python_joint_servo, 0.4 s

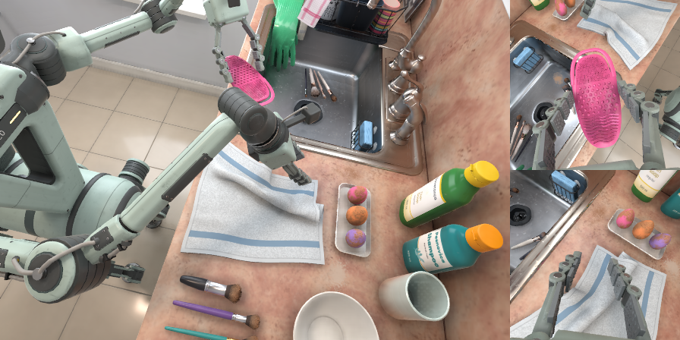R joints 100 2 -67 56 -113 84 30, 747 86 84, 54 22 -82, 38 -93 0, 50. L joints 77 60 -31 98 97 -99 -8, 569 295 118, 46 -45 -77, -71 -71 0, 77. Torso joints 229. Camera 655 -224 591, 0 48 -88, 97 21 11
right.servo_j([1.749, 0.035, -1.176, 0.975, -1.967, 1.469, 0.520])
right.gripper.move(0.050)
left.servo_j([1.350, 1.053, -0.534, 1.705, 1.686, -1.731, -0.131])
left.gripper.move(0.077)
torso.move(0.229)

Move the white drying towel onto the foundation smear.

right.servo_j([1.726, -0.049, -1.269, 0.869, -2.108, 1.427, 0.770])
right.gripper.move(0.046)
left.gripper.move(0.068)
